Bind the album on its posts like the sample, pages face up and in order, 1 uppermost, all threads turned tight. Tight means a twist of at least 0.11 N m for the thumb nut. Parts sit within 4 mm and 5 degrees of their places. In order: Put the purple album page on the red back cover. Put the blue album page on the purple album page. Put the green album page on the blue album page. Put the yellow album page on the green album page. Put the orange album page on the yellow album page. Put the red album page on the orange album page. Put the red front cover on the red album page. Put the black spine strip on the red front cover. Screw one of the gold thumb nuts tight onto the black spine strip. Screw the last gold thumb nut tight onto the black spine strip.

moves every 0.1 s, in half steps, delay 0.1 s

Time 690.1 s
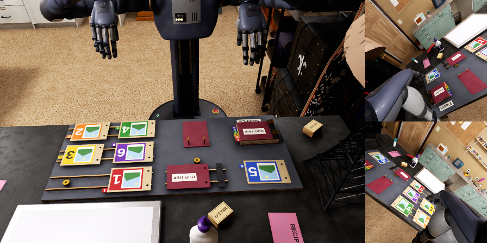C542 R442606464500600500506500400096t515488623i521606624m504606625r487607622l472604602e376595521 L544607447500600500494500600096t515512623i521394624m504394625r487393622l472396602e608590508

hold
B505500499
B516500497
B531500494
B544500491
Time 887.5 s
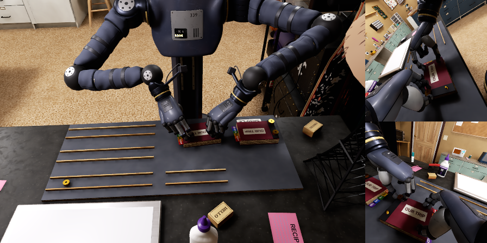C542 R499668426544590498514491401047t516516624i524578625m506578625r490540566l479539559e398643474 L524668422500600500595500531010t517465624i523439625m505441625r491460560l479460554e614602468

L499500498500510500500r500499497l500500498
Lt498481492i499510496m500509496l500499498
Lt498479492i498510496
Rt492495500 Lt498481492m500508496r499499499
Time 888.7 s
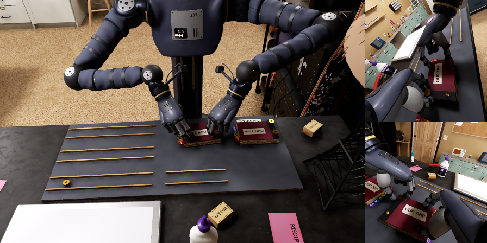C542 R499668426544590498514491401047t515516624i524578625m506578625r490540566l479539559e398643474 L524668423500600500569500572019t516470624i524435625m506436625r490459558l478460552e614602469

L499502496498474501500t500501500m500499500r500501502l501500502
Rt491495501 L500504497500488500500t499502500i500500501r500501504l501501502
Li500499500m500498500l500501505
Rt491494500 Lr500501503
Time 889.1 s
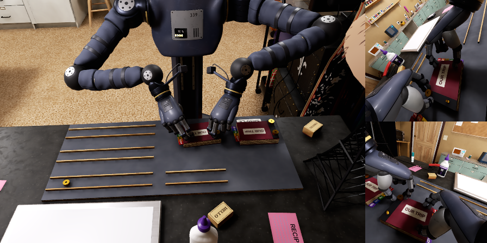C542 R499668426544590498514491401047t515517625i524578625m506578625r490540566l479539559e398642474 L524668422500600499559501581021t516472624i524435625m506435625r491460561l479461555e614603468

Lr500500502l500501503
Lt499496500i500504500m500505500r499499504l501500503
Lm500505500
Li500504500m500505500
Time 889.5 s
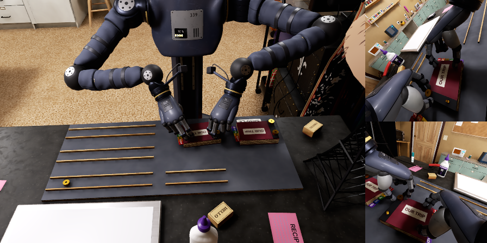C542 R499668425544590498514491401047t515516625i524578625m506578625r490540566l479539559e398642474 L524668422500600499559501580019t515470624i524436625m506436625r490460564l479462559e614603468

Lt500497500i500504500m500503500r500500501
L499502498501504502500t501495499i499503499m500503499
L499502498501508502500t502479492i498510496m500510495r500500498l500499498
L502502499502522499500t505466484i497517493m499516491r500500497l500500497
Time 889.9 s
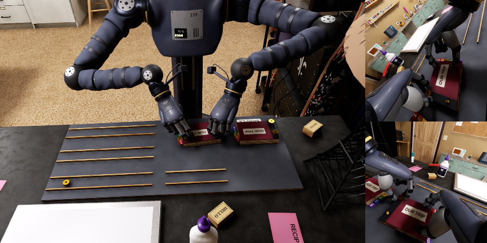C542 R499668425544590498514491401047t515516625i524578625m506578625r490540566l479539559e398643474 L524668422499600500562501579012t515467624i524439625m506440625r490460565l479461559e614603468

Rt492494499e500510506 L500502500502546499500l501500497e503478503
L500500500500562500500i497518493r500500497l501500497
L500500497500564500500t504470486i496517493m500514493r500500497
L499500496500564500500t502473488i496515494m501513494l500500498
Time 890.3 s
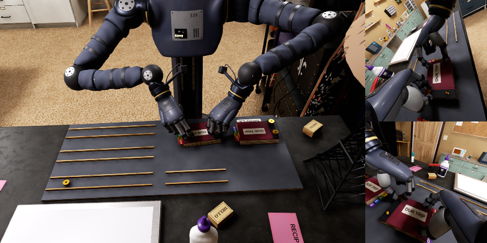C542 R499668425544590498514491401047t515516624i524578625m506578625r490540566l479539559e398643474 L525668423500600500585500553008t517464623i525440625m505442624r490460562l479461556e615600469

L497498497500558500500t499476490m501510496r500500497l500500498
L499500498501542502500t497479492i498513496m501507497l500499498
L498500501501526502500t494482493i498512496m500505498r500499497l500499498
Lt493485494i498510497m500503498l500499498
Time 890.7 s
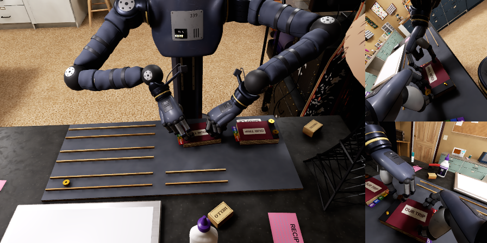C542 R499668425544590498514491401048t515515624i524578625m506578625r490540566l479539559e398642474 L525668422499600500598500517008t520464623i525439625m506444624r490460558l479460553e613604467

L498500501t492489496i498508498m500502499r500499498l500499498
Lt492491497i498507498m501501499r500499499
Lt492492497i498508497l500499499
Lt497495499i499504499m500501500
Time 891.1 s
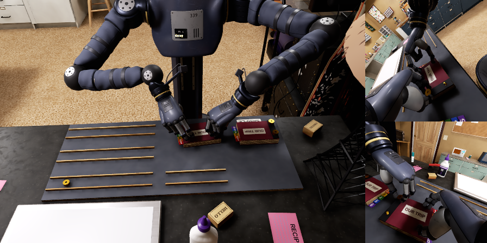C542 R499668425544590498514491401048t515516624i524578625m506578625r490540566l479539559e398642474 L524668422499600500599501517010t517465624i524439626m506442624r490459557l478459551e613604467

Rt492495500 L500500500499498498500t502499500i501500500m499501500r500501500l500501501
L500500500499482498500t503500500i500498500m499499500l500501501
Rt492496500 L500500500500456500500t502502500i500497500m500498500
L500500500500440500500t501503500i500496500m500496500e512486511
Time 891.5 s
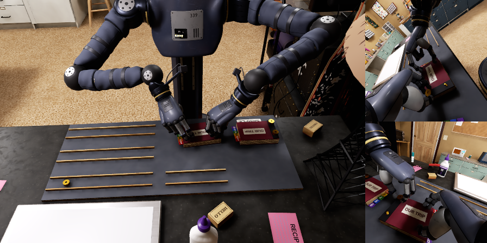C542 R499668425544590498514491401047t515516624i524578625m506578625r490540566l479539559e398643474 L524668422500600500596500527013t518467624i524437626m505441625r490459557l478460552e613603467

L500500500500434500500t501503499i500496500e512516508
Re500510506 L499502498500432500500i500498500m500498499e506542508
L500502497501438502500e498546501
L499502496501456502500
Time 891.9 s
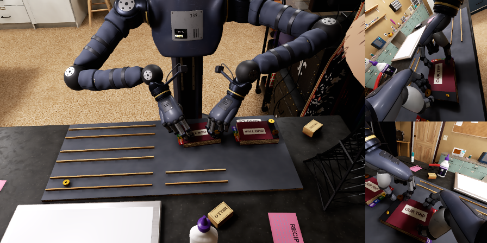C542 R499668426544590498514491401047t515516624i524578625m506578625r490540566l479539559e398643473 L524668423500600500569500573020t519470623i524433626m505438624r490459557l478460552e615608470

L499502496500474500500t499500500m500499500r500500501l501500501
Lt498501501i500501500m501498501r500501502l501501504
Lt497501501m501497501r500500505l501501503
L500502500500500500500t497501501r500500504
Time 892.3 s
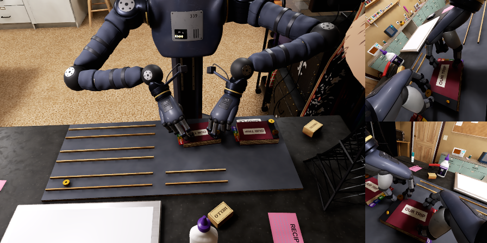C542 R499668426544590498514491401047t515516624i524578625m506578625r490540566l479539559e398643473 L524668422500600500560500580021t517471624i524434626m506436625r490460559l479460555e615609469

Lt498501500r500500503l500500502
L500502497t499501500r500500502
Lt499495500i500506500m500504500r500500504l500500504
L499502498t499496500
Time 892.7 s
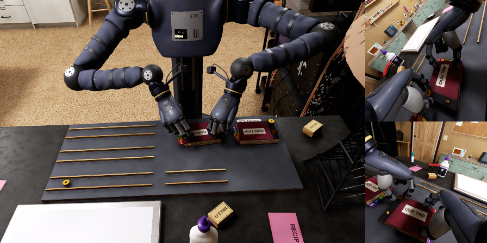C542 R499668426544590498514491401047t515516624i524578625m506578625r490540566l479539559e398643473 L524668423500600500560500580021t515471624i524435626m506435625r491460563l478461557e615609469

Rt491496501 L500502500t500496500m500505500
Lt501495499i499504499m500502499
L500502497500502500500t502480493i498511496m500509496r500500498l501500498
L500502497500508500500t504468485i497518492m499515492r500500497
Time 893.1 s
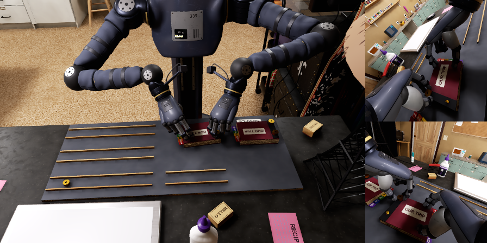C542 R499668426544590498514491401046t515517625i524578625m506578625r490540566l479539559e398643473 L524668423500600500560501580013t515467624i524439626m506438625r490460565l478461559e615609469

L500502497500524500500i497517493l501500497
Rt492495499 L500502500502548499500t503471487m500513494r500500497
L499500498502566499500t501474488i496515494m501511495r500500497l500500498e504480502
L500500497501572502500t501476490m501510496l500500498
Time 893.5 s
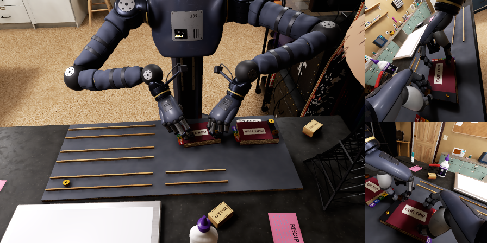C542 R499668426544590498514491401047t515516625i524578625m506578625r490540566l479539559e398643473 L524668423500600500578500562009t516464623i525440625m506441624r491460562l479461556e616608470

Rt492495499 L499500498501570502500t500479492i496512496m500508497r500500497l500500498
L497500500500556500500t499482493i497511496m500507497l500499498
L497500500500538500500t498485495i497510497m500506498r499499497l500499498
L498500501500520500500t497487495i498509497m500504498l500499498
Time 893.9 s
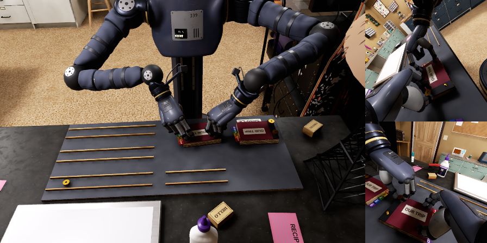C542 R499668425544590498514491401047t515516624i524578625m506578625r490540566l479539559e398642474 L524668422500600500598500519010t518466624i524439626m506441624r490460558l479460553e613609468

Lt496488496m500503499l500499498
Lt496488496r500499499
Lt496486495m500504498l500499499
Rt492496500 L500502500500500500500t497488496i499508497m500504498
L502502499500498500500t499495499i500503499m500502499
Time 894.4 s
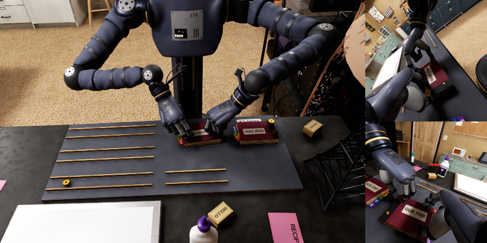C542 R499668426544590498514491401047t515516624i524578625m506578625r490540566l479539559e398642474 L524668423500600500599500516012t517466624i524440626m506440625r490459557l478459551e613609468

L502500499500494500500t501501500i500499500m500499500r500501500l500501500
L500500497500472500500t501502500i500498500m500498500e507480505
L500500497500446500500t500503500i500497500m500497500
Rt492496500e502510506 L500500500500434500500t500503500i500496500m500497500e512488511
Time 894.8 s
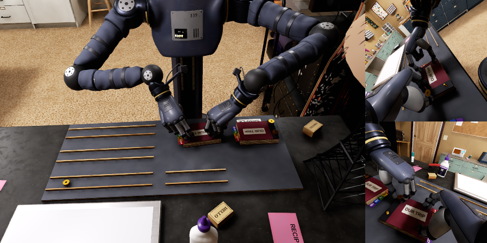C542 R499668426544590498514491401047t515516624i524578625m506578625r490540566l479539559e398642474 L524668422500600500595500532015t517468624i524438626m506438625r490460557l478459551e615606469

L500502500502432499500e506522508
L499502498500432500500e501544504
L499500496498446501500i500499500r500500501l501500501
L499502496498464501500t499501500r500501502l501501503
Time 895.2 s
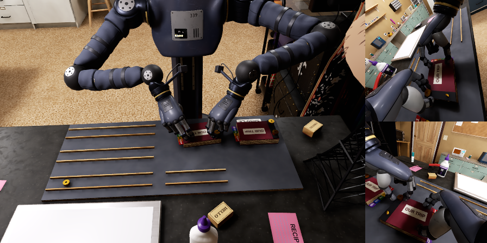C542 R499668426544590498514491401047t515516624i524578625m506578625r490540566l479539559e398642474 L524668423500600500572500570021t517471624i524434626m506435625r490460557l478459551e616611470

L499502496500482500500t498501500m500499500r500499505
Lr500500505l500501506
Lr500500503
Lr500500502
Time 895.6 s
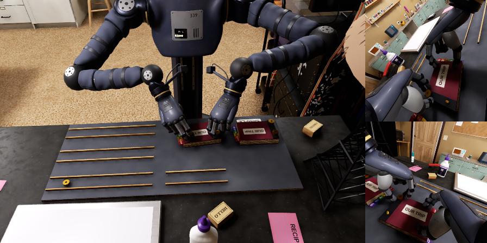C542 R499668426544590498514491401047t515516624i524578625m506578625r490540566l479539559e398642474 L524668423500600499559501581022t516471624i524434626m506435625r490460562l478461556e615612470

Rt492496501 Lt499497500i500505500m500503500r500500504l501500502
Lt499496500i500506500m500504500
Lt500496500i500506500m500504500
Rt492496500 Lt500496500m500504500
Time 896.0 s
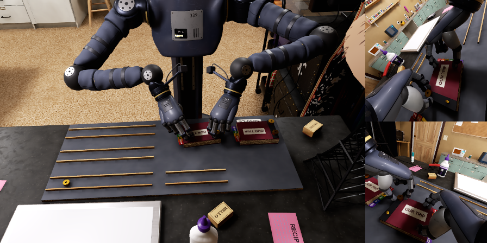C542 R499668426544590498514491401046t515517625i524578625m506578625r490540566l479539559e398642474 L524668423500600499559501580017t515469624i524438626m506437625r490460565l479461559e615612470

L502502499500502500500t502486496i498508497m500505498r500500499l500500499
L502502499500506500500t503474489i497514494m500511494r500500497l500500497
L500502497503516500500t503472487i497516493m500512493
Rt493495499 L500502497503540500500t503479491i498513495m500509496r500500497
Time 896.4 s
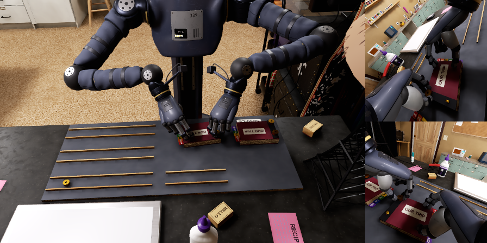C542 R499668426544590498514491401046t515517625i524578625m506578625r490540566l479539559e398642474 L524668423500600499562501578011t514465623i524439625m506440624r490460564l479461557e615612470

L499502498500564500500t503483493i498512496m499507497r500500497l501499498e504480502
L499502498500574500500t501483494l501499498
L499500498500574500500t499484494m500505498r500500497l501499498
L499500498501560502500r500500497l500500498
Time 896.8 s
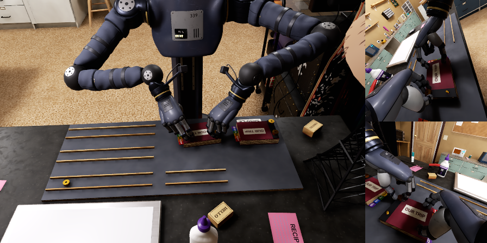C542 R499668426544590498514491401047t515516624i524578625m506578625r490540566l479539559e398643474 L524668423500600500588500548009t518465623i524439625m505441624r491460561l479460555e616609470

L497500500501542502500t496483494i498513495l500500498e489504491
L498500501500524500500t495481493i498514495m500505498r499499498l500500498
Lt495479491i497516494m500506497r499499498l500499498
Lt494480491i497515494
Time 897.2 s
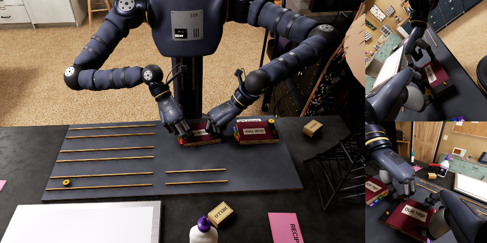C542 R499668425544590498514491401048t515516624i524578625m506578625r490540566l479539559e398642474 L524668422500600500599500517008t520464623i524439625m505443624r490460558l479460553e613610468

Lt493481492i497514495m501505497r500499499
Lt495484494i498513496m500504498l500499499
L498500501500500500500t497492498i499506498m500502499
Rt493497501 L498500501500496500500t501500500i500499500m500499500r500501500l500500501
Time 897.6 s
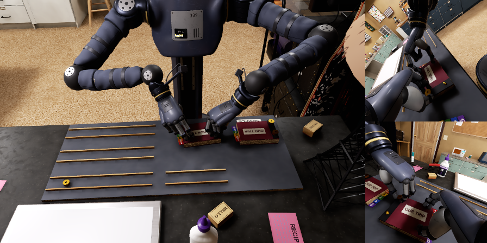C542 R499668425544590498514491401047t515516624i524578625m506578625r490540566l479539559e398642474 L524668422500600500599500517008t520464623i524439626m505443624r490459557l478458551e613610468

L498500501500476500500t500501500i500498500m500498500l500501501
L498498501502448499500t500502500i500497500m500497500
L498500501502432499500t500502500i500497500m500497500e511490509
L498502501500428500500m500498500e509522511
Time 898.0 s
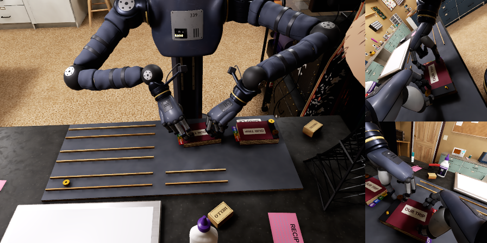C542 R499668426544590498514491401047t515517625i524578625m506578625r490540566l479539559e398642474 L524667423500600500591500542014t520467624i524437626m505440624r490460557l478459552e615609469

L500502500500430500500t500501499e500542506
L500500497498444501500m500499500
Rt493495499 L499502496497464500500
L500502497499484498500
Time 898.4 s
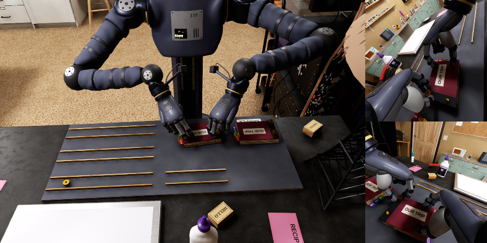C542 R499668426544590498514491401046t516517625i524578625m506578625r490540566l479539559e398642474 L524668423499600500561501579017t520468623i525435626m505438624r490460557l478459552e615615470

L500502497t498502501m501498501r500500502l500500502
Lt497502502i499499500r500499505l501503503
Lt496503501m501498501r500500505l501502505
Lt497499501i499505500m501503501r500500507l501501506
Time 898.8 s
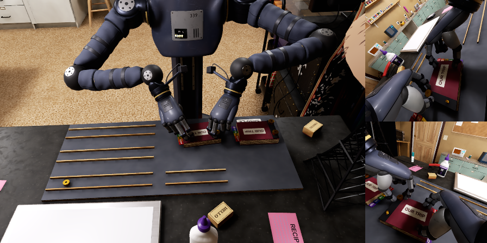C542 R499668426544590498514491401047t516516624i524578625m506578625r490540566l479539559e398642474 L524668423500600499560501580021t517471624i524434626m506436625r490459561l479461555e615615470

Lt498495500i500506500m501504500
Lt499495500i500506500m500505500
Lt499499500i500501500m500501500
Lt501487496i499507497m499507497r500500499l500500499
L502502499500504500500t502475490i498513495m499512494r500500497l500500497
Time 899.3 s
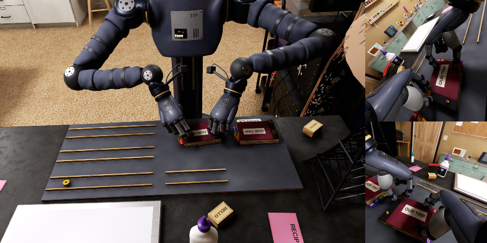C542 R499668426544590498514491401047t516516624i524578625m506578625r490540566l479539559e398642474 L524668423500600499560501580015t515469625i524439626m506439626r490460566l479461559e615615470

Rt493496501 L502502499500514500500t503472488i498514494m499514493l501500497
L500502497503540500500t503473488i497515494r500500497e508480504
L500502497503564500500t501473488m500514493r500500497l501499498
L500500497500574500500t500474489m500513494l500500498
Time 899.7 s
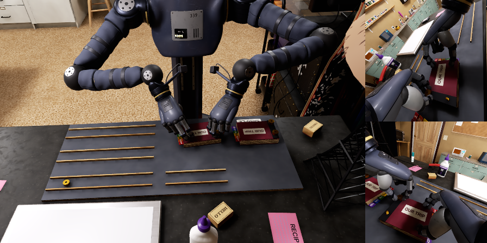C542 R499668426544590498514491401047t516516625i524578625m506578625r490540566l479539559e398643474 L524668423500600500575500566010t519465624i524440625m505441624r490460562l479461556e616612471

L500500497500576500500t498475489m500512495r500500497l500500498
L500500497500574500500t496482493i498512496m500507497r500500497l500500498
L499500498500556503500t495484494m501505498l500499498
L498500501500536503500m501504498r500499497l500499498
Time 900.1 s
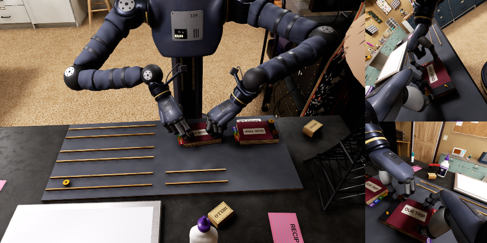C542 R499668425544590498514491401047t516516625i524578625m506578625r490540566l479539559e398642473 L524668422500600500598500518008t520465623i523439625m505444624r490460559l479460554e613614468

L498500501500518500500t493484494l500499498
hold
Rt493496499 Lt492485495i499512496m500502499r499499499l500499499
hold
